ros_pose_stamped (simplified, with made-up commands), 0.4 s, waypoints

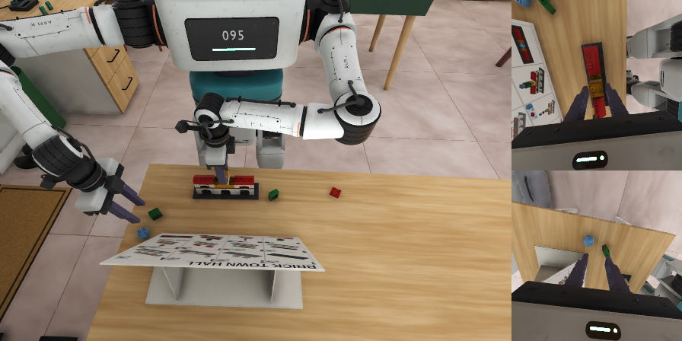R 399 -295 109, 1 20 -98, -100 7 0, 41. L 287 -55 108, 0 0 -100, -100 7 0, 41. Base. Camera 706 16 741, -56 4 -83, 6 100 1
right_pose: {position: {x: 0.3989, y: -0.2954, z: 0.1095}, orientation: {x: -0.679, y: 0.728, z: 0.067, w: 0.072}}
right_gripper: {position: 0.0414}
left_pose: {position: {x: 0.2872, y: -0.0552, z: 0.1081}, orientation: {x: 0.683, y: -0.730, z: -0.001, w: 0.000}}
left_gripper: {position: 0.0408}
base: {forward: 0.0000, left: 0.0000, turn_left: 0.000}

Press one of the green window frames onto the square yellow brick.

right_pose: {position: {x: 0.3990, y: -0.2954, z: 0.1096}, orientation: {x: -0.679, y: 0.728, z: 0.067, w: 0.072}}
left_pose: {position: {x: 0.2885, y: -0.0514, z: 0.1155}, orientation: {x: 0.683, y: -0.730, z: -0.002, w: 0.001}}
left_gripper: {position: 0.0414}
